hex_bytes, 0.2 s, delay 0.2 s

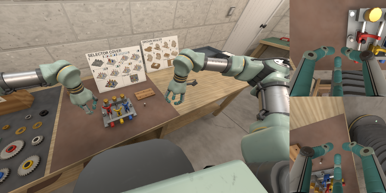R 164 422 369, 0 100 0, -36 0 -93, 24, tips 0 -20 147, 17 10 147, -17 10 147. L -301 442 319, 0 100 0, 58 0 81, 17, tips 0 17 147, 14 -8 146, -15 -8 146. Base. Head -12 46. Camera 1379, 0 72 69, 100 0 0

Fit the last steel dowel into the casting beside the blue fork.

57C8378C68017EE891D4680080080080080080080080080089E6957707FF7FF40EE0C800800800800800800800800800800800800800800
